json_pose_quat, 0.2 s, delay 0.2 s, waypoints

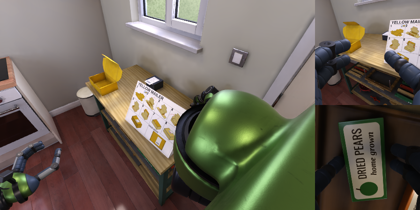R 316 -862 24, -2 -21 -98, -99 -9 4, 61, tips 0 -40 145, 12 38 146, -12 38 147. L 542 -46 336, 47 -88 2, -85 -46 -26, 45, tips 0 32 146, 12 -30 147, -12 -30 147. Base. Head -52 42. Camera 84 -68 782, 46 -58 -67, -79 -62 0
{"right": {"position": [0.316, -0.862, 0.024], "rotation": [0.086, 0.736, -0.668, 0.065], "gripper": 0.061, "thumb": [0.000, -0.040, 0.145], "index": [0.012, 0.038, 0.146], "middle": [-0.012, 0.038, 0.147]}, "left": {"position": [0.542, -0.046, 0.336], "rotation": [0.285, 0.549, -0.436, 0.654], "gripper": 0.045, "thumb": [0.000, 0.032, 0.146], "index": [0.012, -0.030, 0.147], "middle": [-0.012, -0.030, 0.147]}, "base": [0.000, 0.000, 0.000], "head": [-0.907, 0.733]}

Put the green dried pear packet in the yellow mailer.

{"right": {"rotation": [0.086, 0.736, -0.668, 0.064], "gripper": 0.053, "thumb": [0.000, -0.035, 0.145], "index": [0.012, 0.034, 0.146], "middle": [-0.012, 0.033, 0.147]}, "left": {"position": [0.542, -0.047, 0.336], "thumb": [0.000, 0.032, 0.145], "index": [0.012, -0.031, 0.147], "middle": [-0.012, -0.031, 0.147]}}
